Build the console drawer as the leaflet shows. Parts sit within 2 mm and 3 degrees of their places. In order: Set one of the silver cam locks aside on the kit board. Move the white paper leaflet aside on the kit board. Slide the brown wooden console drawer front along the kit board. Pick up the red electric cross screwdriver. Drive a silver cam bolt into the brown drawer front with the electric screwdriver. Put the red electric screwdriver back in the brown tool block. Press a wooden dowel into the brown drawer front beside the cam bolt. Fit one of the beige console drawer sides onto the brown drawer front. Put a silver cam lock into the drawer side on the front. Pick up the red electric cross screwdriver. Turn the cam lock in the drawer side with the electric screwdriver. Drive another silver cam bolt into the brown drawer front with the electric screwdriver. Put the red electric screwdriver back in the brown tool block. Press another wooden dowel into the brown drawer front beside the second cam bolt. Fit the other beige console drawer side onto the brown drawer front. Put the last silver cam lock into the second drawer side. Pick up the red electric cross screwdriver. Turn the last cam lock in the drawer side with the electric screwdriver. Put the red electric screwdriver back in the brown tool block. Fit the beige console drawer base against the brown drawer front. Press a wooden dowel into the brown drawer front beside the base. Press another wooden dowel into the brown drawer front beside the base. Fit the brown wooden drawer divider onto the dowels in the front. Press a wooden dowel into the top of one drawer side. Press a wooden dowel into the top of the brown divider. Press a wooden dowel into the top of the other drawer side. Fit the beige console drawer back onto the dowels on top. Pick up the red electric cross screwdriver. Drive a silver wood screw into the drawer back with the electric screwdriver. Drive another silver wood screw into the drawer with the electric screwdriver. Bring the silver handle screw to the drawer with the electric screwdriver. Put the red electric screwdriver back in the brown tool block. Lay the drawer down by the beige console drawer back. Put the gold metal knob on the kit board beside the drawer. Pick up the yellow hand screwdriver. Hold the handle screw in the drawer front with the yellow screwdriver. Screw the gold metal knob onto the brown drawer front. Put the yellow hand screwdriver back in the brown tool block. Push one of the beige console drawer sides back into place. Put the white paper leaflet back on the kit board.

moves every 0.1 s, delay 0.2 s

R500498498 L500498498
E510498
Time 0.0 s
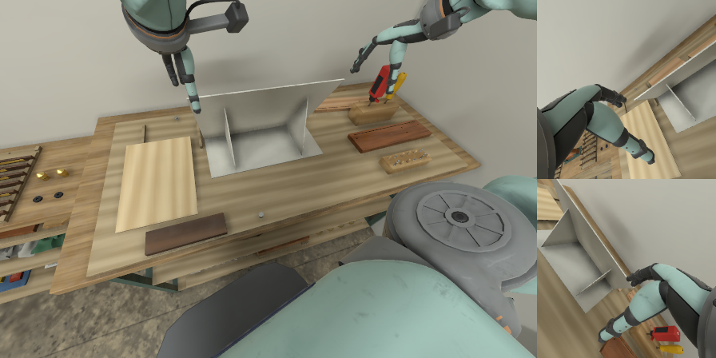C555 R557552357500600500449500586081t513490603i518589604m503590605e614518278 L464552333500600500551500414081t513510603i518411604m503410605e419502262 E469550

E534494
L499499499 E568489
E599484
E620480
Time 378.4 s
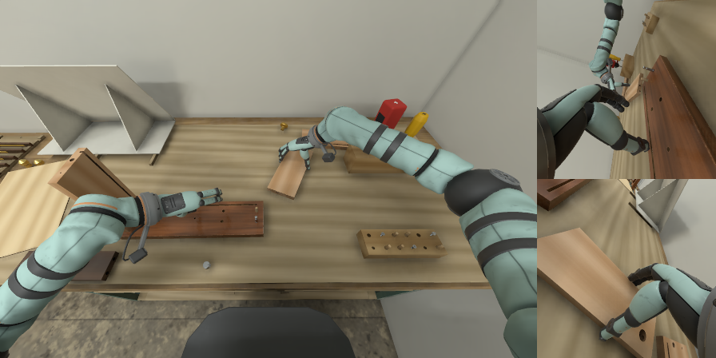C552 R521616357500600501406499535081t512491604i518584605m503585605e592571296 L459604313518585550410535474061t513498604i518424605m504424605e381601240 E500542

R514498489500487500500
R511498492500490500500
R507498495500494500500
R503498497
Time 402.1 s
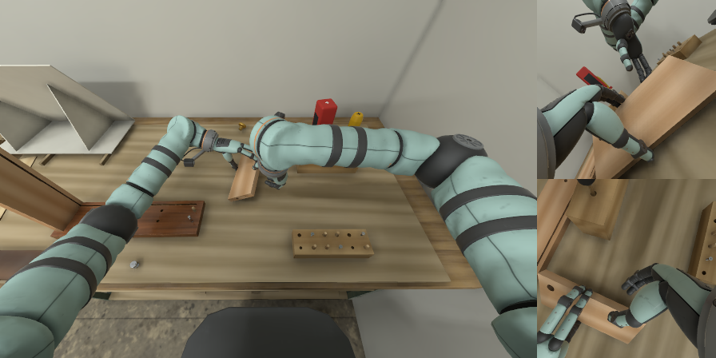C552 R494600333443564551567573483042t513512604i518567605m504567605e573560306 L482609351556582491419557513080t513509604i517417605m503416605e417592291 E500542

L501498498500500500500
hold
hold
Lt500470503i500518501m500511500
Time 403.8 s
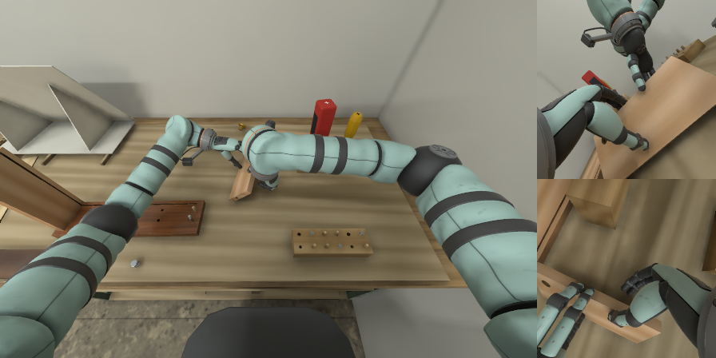C552 R488607338443564551567573483036t513515604i518563605m504564605e566566306 L481607351558581491420559513061t512495606i518422606m503421605e417592292 E500542

R499502502
Ri500503500
Rt500499500
hold
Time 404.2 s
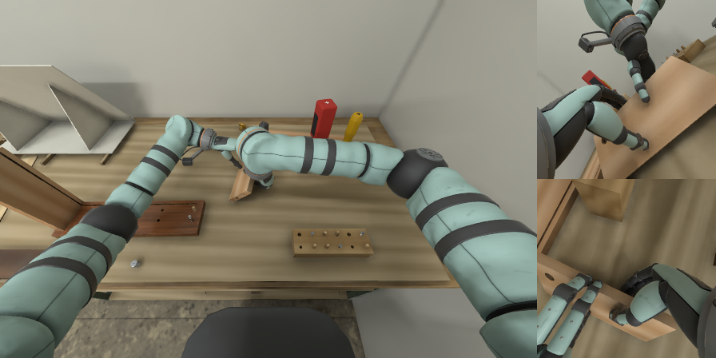C552 R486609340443564551567573483035t512515604i518563605m504563605e564567306 L482607351558581491420559513061t512495606i518422606m503421605e417592292 E500542

hold
Rt500501500
R500499501
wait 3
Rt500505500i500495500m500496500
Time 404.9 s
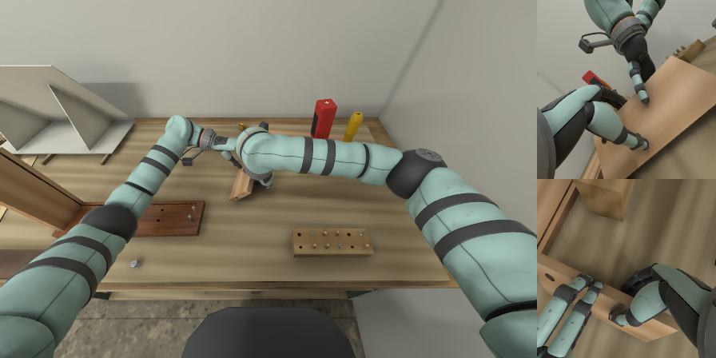C552 R486609340443564551567573483036t512515604i518564605m504563605e564567306 L481607351558581491420559513061t512495606i518422606m503421605e417592292 E500542

hold
Rt501500500i500495500m500496500
Rt500499500i500495500m500496500
Ri500495500m500496501
Ri500495500m500496500
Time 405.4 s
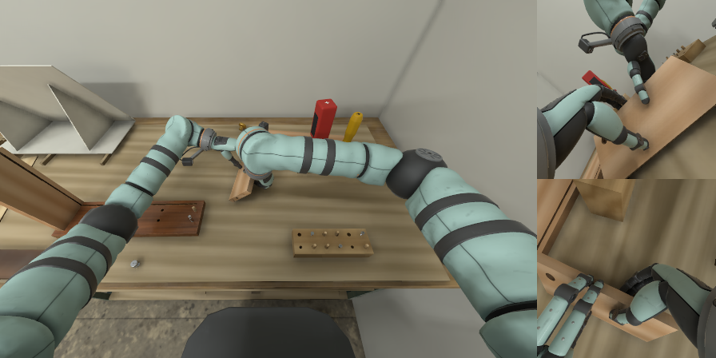C552 R486609340443564551567573483031t513516605i518558605m504559605e564567306 L482607351558581491420559513061t512495606i518422606m503421605e417592292 E500542

Ri500495500m500495500
Ri500495500m500495500
Ri500495500m500495500
Ri500495500m500495500
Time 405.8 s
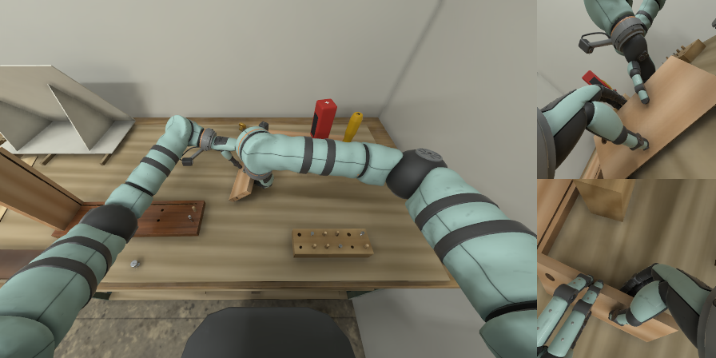C552 R486609340443564551567573483026t512515605i518552605m504554605e564567306 L481607351558581491420559513061t512495606i518422606m503421605e417592292 E500542

Ri500495500m500495500
Ri500494500m500495500
Ri500494500m500495500
Rm500495500
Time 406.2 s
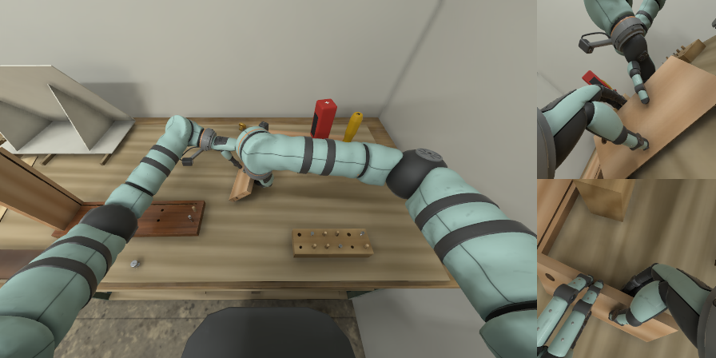C552 R486609340443564551567573483019t512515605i518546606m504547605e564567306 L481607351558581491420559513061t512495606i518422606m503421605e417592292 E500542

Rt501508499i500496498m500499499
Rt501519496i499491496m500496497
Rt503529492i498486493m500494496
Rt503533488i498482490m500492495
hold
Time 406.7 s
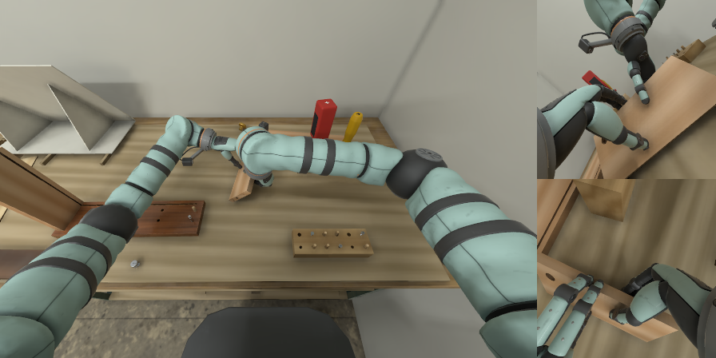C552 R486609340443564551567573483010t513519604i518540605m504542604e564567306 L482607351558581491420559513061t512495606i518422606m503421605e417592292 E500542

Rt504533488i497481490m501491496
hold
hold
Rt504533487i497481489
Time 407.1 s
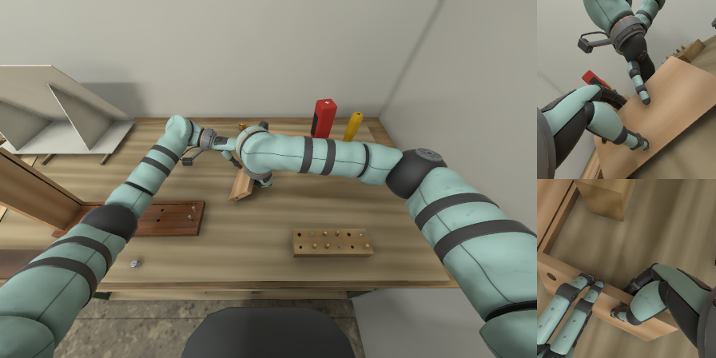C552 R486609340443564551566573483009t512519605i518540605m502542604e564567306 L482607351558581491420559513061t512495606i518422606m503421605e417592292 E500542

L500499500500500500500
hold
L500501499t501485498i499517499m500508500
Lt501487498m500508500
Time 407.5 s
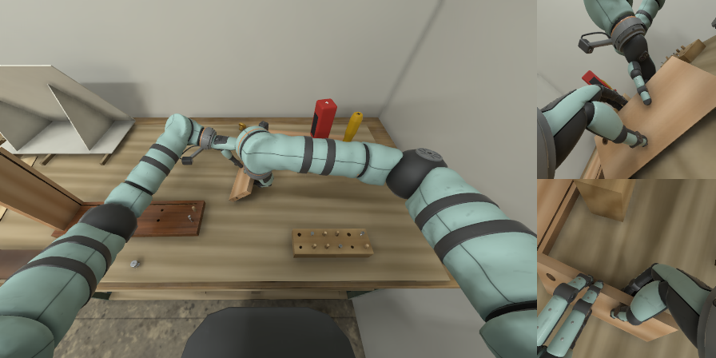C552 R486609340443564551566573483009t512519605i518539605m502541604e564567306 L482606351557581492420558513052t513489607i518424606m503424605e417592292 E500542

Lt501487498i499517499
L500503499t501487497i500517498m500509499
Lt502479493i500527496m500519498
L500504499t501483494i500525496m500517498
Lt500500499i500510500m500504500
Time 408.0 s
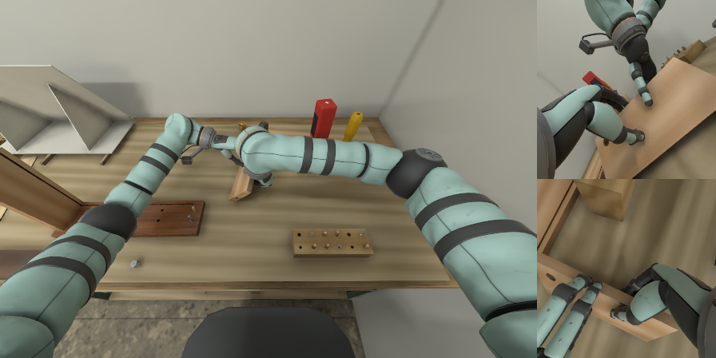C552 R486609340443564551566573483009t512519605i518539604m502541604e564567306 L482606351558581492420558513044t513483605i518426605m503426605e417591292 E500542

Lt499528501i500488499m500486499
Lt499537500i500478497m501478498
Lt500538497i500478495m501478496
Lt500523495m500488498
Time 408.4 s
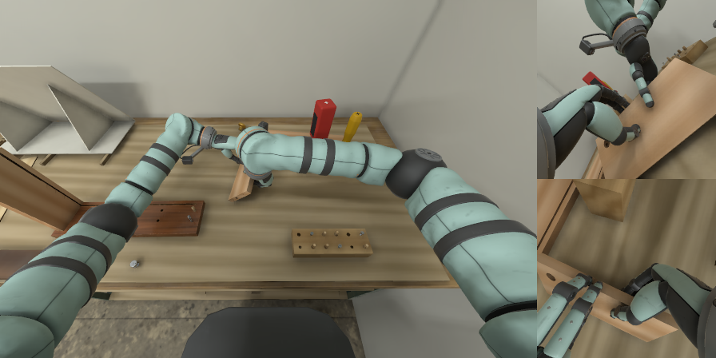C552 R485609340443564551566573483009t512519605i518540605m502541604e564567306 L482606351558581491420558513040t513479603i518426606m503426606e417592292 E500542

Rm503491494 Lt500509497i500496498m500497499
Lt500501499i500501500
hold
hold
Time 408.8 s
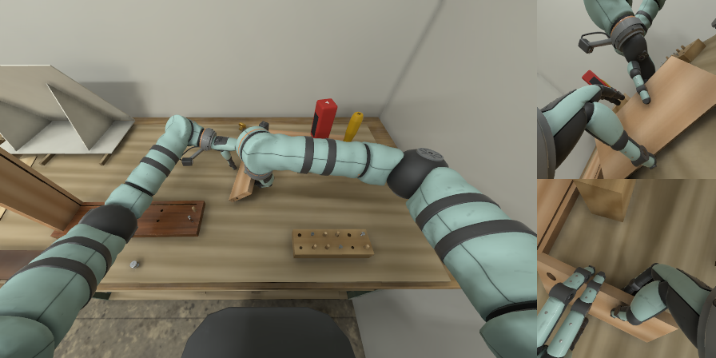C552 R486609340443564551566573483009t512519605i518540605m502542604e564567306 L482607351558581491420559513081t513516601i518406601m503406603e417592292 E500542

hold
L493491500500500499500
L485481501499499499500
L482468500499497503500
L483459500499494507500
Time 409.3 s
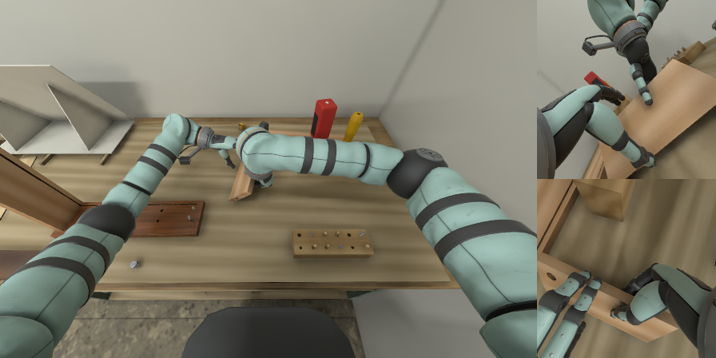C552 R486609339443564551566573483009t512519605i518540605m502542604e564567306 L479604351559580491421559512081t513514601i518407602m503406603e416592291 E500542

L489456499499491510500
L494457498498489512500
L495458497498488513500
R501497499 L495458498498488514500
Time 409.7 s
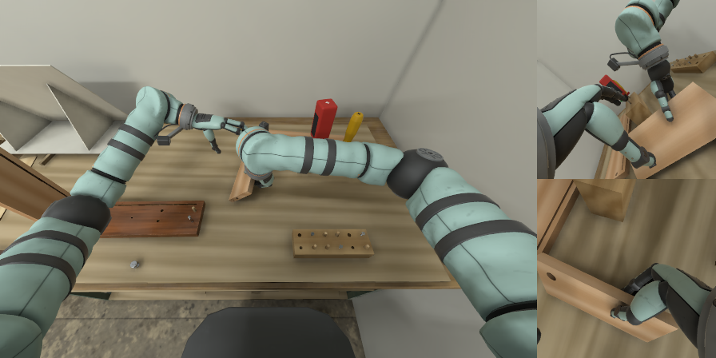C552 R486609340443564551566573483009t512519605i518540605m502542604e564567306 L473588352549587496413549502081t513514601i518407602m503406603e407584292 E500542

R501486499 L496458498498488514500
R501474499 L496457498498488513500
R500467499 L496457498498488513500
R501465498t502533487i497480488 L496458497498488513500
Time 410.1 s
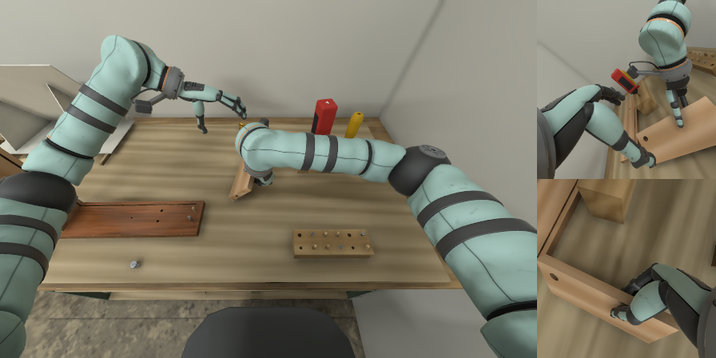C552 R486604339443564551567573483009t513519605i518540605m502541604e565563306 L469568351528596501406527481081t513514601i518407602m503406603e399564295 E500542

R501469498 L496458497498488513500
R501476499 L497460498499489513500
R501486500 L497467499499491511500
L498476499499493508500
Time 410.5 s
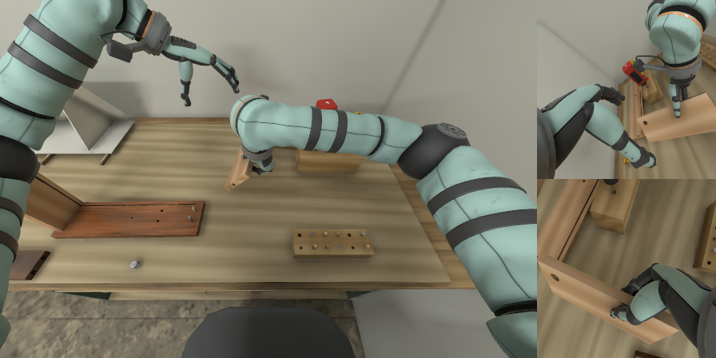C552 R486592339443564551567573483009t512519605i518540605m502541604e564556308 L467552351510599501407510466081t513514601i518407602m503406603e399550296 E500542

L500487499500496504500
L500495498
L500498498500500500500
hold
